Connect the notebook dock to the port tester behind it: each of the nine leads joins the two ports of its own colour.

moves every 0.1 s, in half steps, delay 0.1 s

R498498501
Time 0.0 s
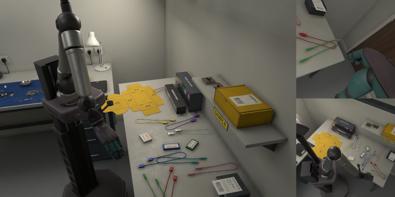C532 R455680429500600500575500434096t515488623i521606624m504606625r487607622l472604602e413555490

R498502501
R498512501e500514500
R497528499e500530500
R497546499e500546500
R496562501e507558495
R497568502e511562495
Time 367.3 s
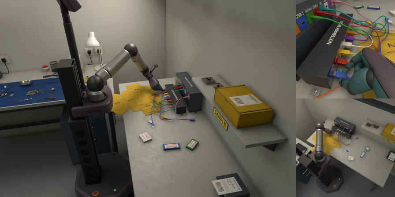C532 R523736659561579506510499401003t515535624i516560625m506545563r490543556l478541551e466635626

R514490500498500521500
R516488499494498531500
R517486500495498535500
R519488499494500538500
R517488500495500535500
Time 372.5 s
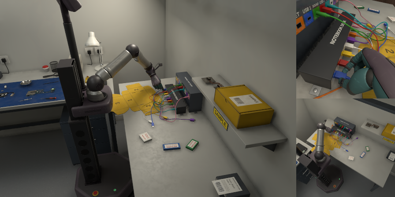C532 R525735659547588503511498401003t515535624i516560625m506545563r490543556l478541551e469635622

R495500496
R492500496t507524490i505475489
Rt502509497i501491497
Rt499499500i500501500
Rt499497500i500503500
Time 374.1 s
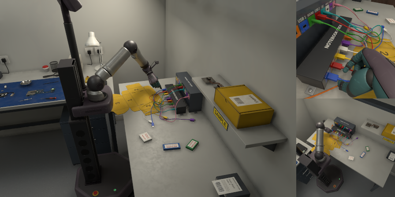C532 R518728658551586506514499401011t515529624i515565625m506544571r490540565l479539557e465626620

R467486491m500500502
Rl500501501
Rr500500501
hold
hold
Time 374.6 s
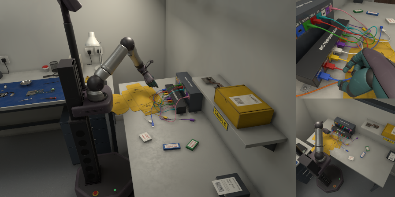C532 R512725656555583509517500402010t515529624i515565625m506543574r490540566l479539559e461621619

R493496490500504500500
R485494481500508500500t500499500i500501500
R471492464500518500500
R458488449500528500500
R442486430500538500500t500499500
R433484417500546500500t500499500i500501500
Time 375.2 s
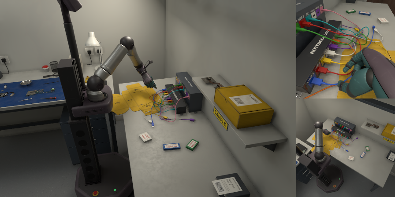C532 R508724651556583504508500400012t515528624i515565625m506543574r490540566l479539559e460620618

R428482409500550500500
R427482407500552500500t500499500i500501500
R432484404500552500500i500501500
R439486401500552500500
R454490394501552502500
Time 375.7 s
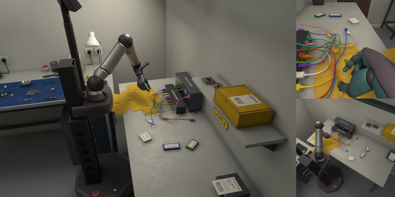C532 R494721633554583486475500403013t515527624i515566625m506544574r490540566l479539559e459614613

R469492391501552502500
R484498385499552503500e508480451
R495500382499552503500
R502502380499552503500
R505502380501554502500
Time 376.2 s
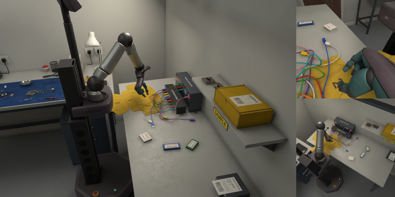C532 R489720611545583469443500418013t515527624i515567625m506544574r490540566l479539559e460609604

R507504379502554503500
R507506379504552502500
R511508381503552501500
R516514385503552501500
R520520392501552502500
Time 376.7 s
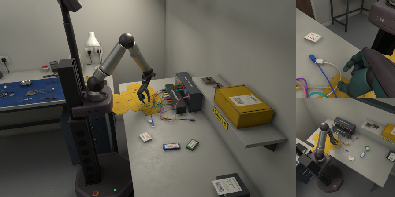C532 R491722587531585456418500443013t515527624i515567625m506544574r490540566l479539559e463608592

R528528396501552502500
R533534400500550500500
R535538403500550500500
R533536410500546500500
R531532421500542500500
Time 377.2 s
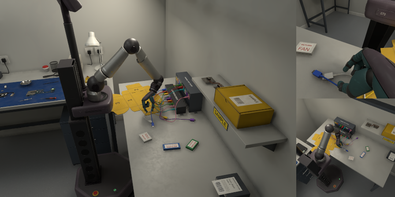C532 R496728567513585449403500474013t515527624i515567625m506544574r490540566l479539559e471613581

R523524438500532500500
R515516455499522498500
R509510474499512498500
hold
hold
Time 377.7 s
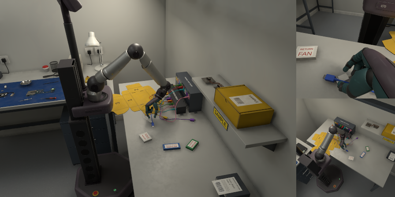C532 R500732557504585447400500493013t515527624i515567625m506544574r490540566l479539559e477619574

hold
hold
R498502489507500500500
R500506478517500500500e497496461
R500514461528498502500e495496426
R500522451536498502500e494502402
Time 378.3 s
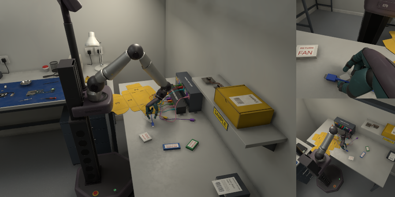C532 R500733555503587451400500493013t515527624i515567625m506544574r490540566l479539559e477619572

R501528456533498502500e499510413
R500532468523498501500
R500528483513498501500
R500524493
hold
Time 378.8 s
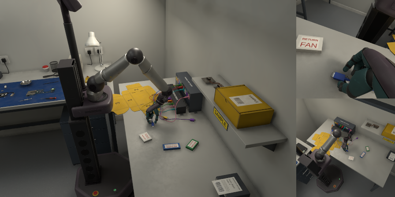C532 R500739549503594466400500492013t515527624i515567625m506544574r490540566l479539559e477620558

R497508499
R497502499
hold
hold
Rt501504500i500496500
hold
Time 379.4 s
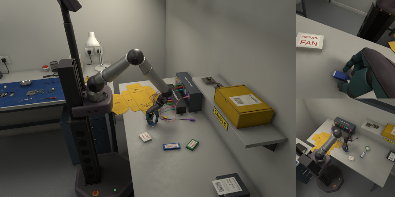C532 R501740549503594467400500491013t515527624i515567625m506544574r490540566l479539559e478621558

Rt500504500i500496500
Rt500503500i500495500
Rt500503500
Rt500503500i500495500
Rt500503499i500496499r500500499
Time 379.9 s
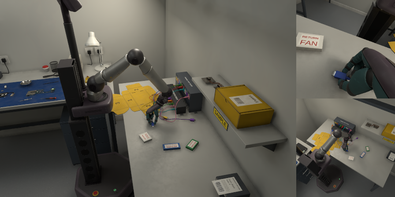C532 R500740549503594467400500492006t515531624i515561626m506543574r490540566l479539559e478621558

Rt501509497i502491496m500500497r500500497l500500498
Rt501515495i502486494
Rm500500497r500500497l501500497
R497498499i502486495m500500497r500500497
R497492499m500500497r500500497l501501498
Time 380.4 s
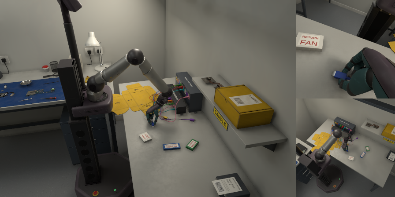C532 R501740549503594467400500492004t515533624i516559625m507544571r490540563l479539557e478621558

R497486499m500500497r500500497l501501498
R499478498m500500497r500500497l500500498
R499476498m500500497l500500498
R499474498m500500497r500501497l500500498
R500480500
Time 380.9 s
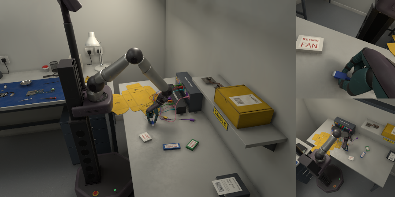C532 R500737549503594467400500492004t515533624i516559625m507544566r491540559l479540554e476620558

Rt502515496m500500497l500501498
R498494501
Rm500501498r499501499
R497498499
hold
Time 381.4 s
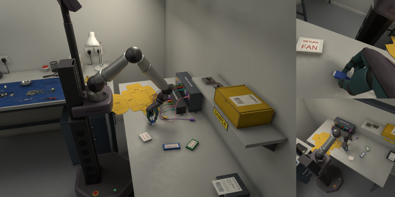C532 R500735549503594467400500492004t515533624i516560625m507545563r490542557l478541551e475618558

Rt502514495r500502499l500501499
hold
R498498501
R496492505500496500500i502487496
R495484513497492499500
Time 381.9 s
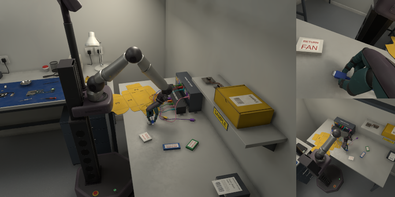C532 R500735549503594467400500492004t515533624i516560625m507545563r490543556l478542550e475618558

R491470526494484499500
R488458540491474497500t502512496
R483444553488466496500
R481434564485458496500
R479430572485456496500
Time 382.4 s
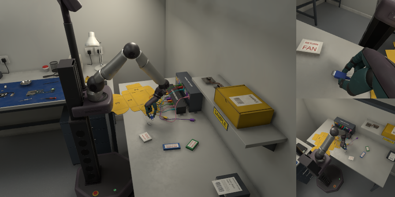C532 R499728556509592463403500477004t515533624i516560625m507545563r490543556l478542550e472613563

R480432577485454496500
R482438587487452495500
R485446595489452495500
R487454608492452496500
R489462614495452496500
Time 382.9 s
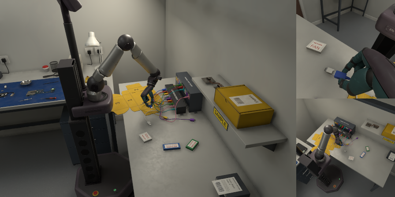C532 R496716572525588460415500448004t516533624i516560625m507545563r490543556l478542550e463604574

R491466621496450498500
R492470622498450497500
R492470622498450497500
R494470623498450497500
R494470623498450497500
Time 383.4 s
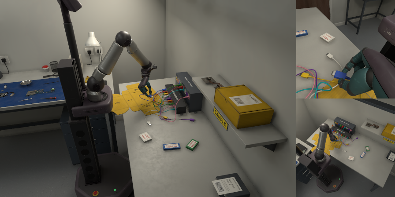C532 R495709596539587468437500423004t515533624i516560625m507545563r490543556l478542550e459602585

R496472622498450497500
R501474618499450496500
R511476611499452496500
R532482599501454497500
R558488584500456500500
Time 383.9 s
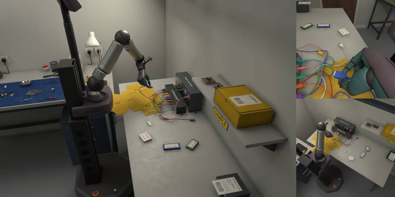C532 R497704620549585482466500406004t516533624i516560625m507545563r490543556l478542550e457603594

R585498568501458502500
R609504553499460503500
R625508545499460503500
R632510540499462503500
R634512536501462502500
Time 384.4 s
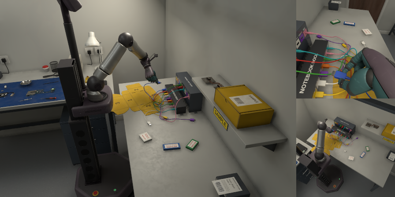C532 R515704634550586496493499400004t516533624i516560625m507545563r490543556l478542550e461608599

R630516534501466502500
R620520529501470502500
R606524524500476500500
R586526516500484500500
R566526511
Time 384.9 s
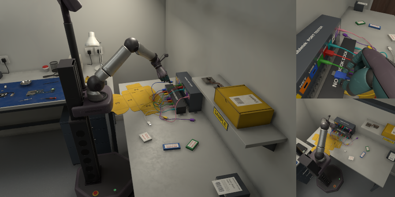C532 R539708641548587506514499401004t516533624i516560625m507545563r490543556l478542550e469617601

R545522505
R528516502
hold
R504504499
hold
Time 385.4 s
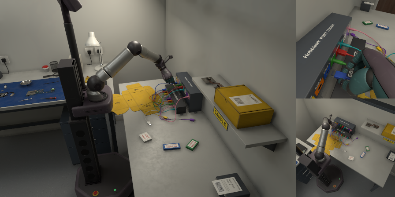C532 R547712643548587507516499401004t516533624i516560625m507545563r490543556l478542550e474623603

hold
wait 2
R503498498501498497500
R509498499499498496500t500512496
R513498501498500494500
R516498501
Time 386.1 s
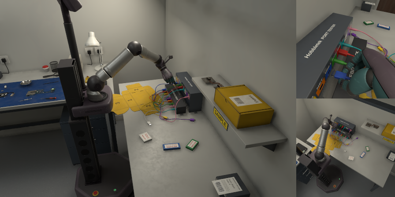C532 R548712643550587507517499401004t515533624i516560625m507545563r490543556l478542550e474624603

R513498501
R510498500
hold
R502498499
hold
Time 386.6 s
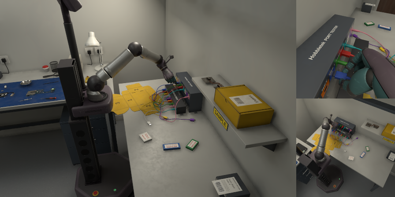C532 R550712644551586506516498401004t514533624i516560625m507545563r490543556l478542550e474626604

Rt503512496
hold
hold
Rt504520493i504479491m500500501r500499501l500499501
R502498499t505530486i506469484
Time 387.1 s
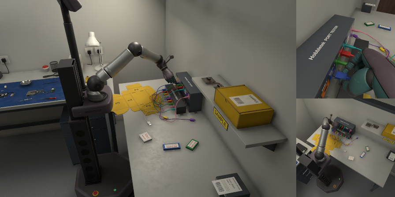C532 R550712644551586506516498401004t514533623i516560625m507545563r490543556l478542550e474626604

Rt505531486i506468484
R504500499502502499500i506468483
R506500501501502497500t506531486m500500499r500501499
R506502501501502494500t507531486
R506502501503502491500
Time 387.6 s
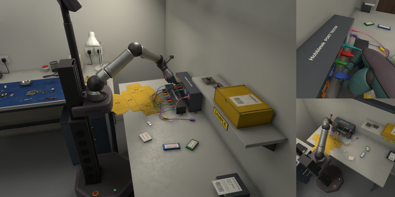C532 R550712643551586506515498401003t513534623i516560625m507545563r490543556l478541551e475626604

R507504503504504485500
R505506504505504479500
R505508504504502478500
R504506502506502477500
R504506502505500479500
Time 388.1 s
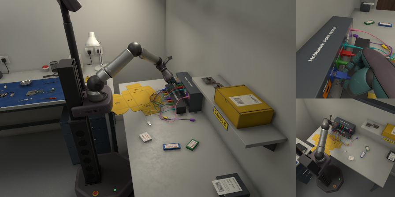C532 R551713644560580506513498401003t513535623i516560625m507545563r490543556l478541551e474627606

R504504502504500485500
R507502503
Rt509530486l501501499
hold
hold
R508496502498500511500
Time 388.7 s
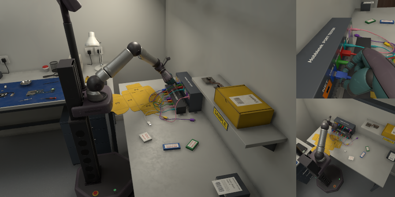C532 R551714644566575507512499401002t513536623i516560625m507545563r490543556l478542551e473626607

R511492502497500524500
R514488503495500535500
R514486503494500541500
R514486503494498541500
R514488503494498538500
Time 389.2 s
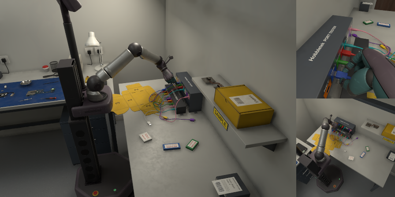C532 R551713644554584505512498401002t513535623i516560625m507545563r490543556l478542550e475628606

R510496500497498517500
R504502499502500492500
R502508499507500471500
R500510500507500461500
R500510500509498457500
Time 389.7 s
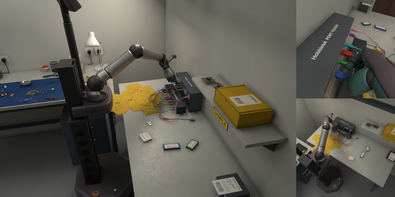C532 R551712644546589503512497401003t514535623i516560625m507545563r490543556l478542550e476629606

R502510499508498458500
R502508499507498468500t509530486
R504506499
hold
hold
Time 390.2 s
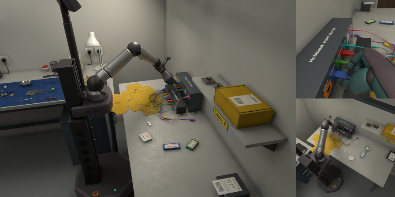C532 R551713644566575507512499401003t515535623i516560625m507545563r490543556l478542550e473626607

hold
hold
R510498500499500513500
R513494501495500525500
R514490500493500536500
R516488501494500541500
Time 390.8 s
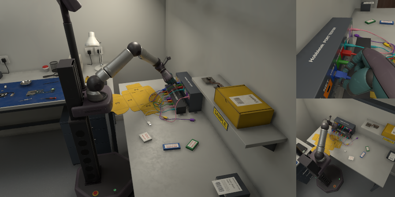C532 R551713644563578507512499401003t515535623i516560625m507545563r490543556l478542550e474627607

R517488500494500541500
R517490500494500541500
R513492498496500529500
hold
hold
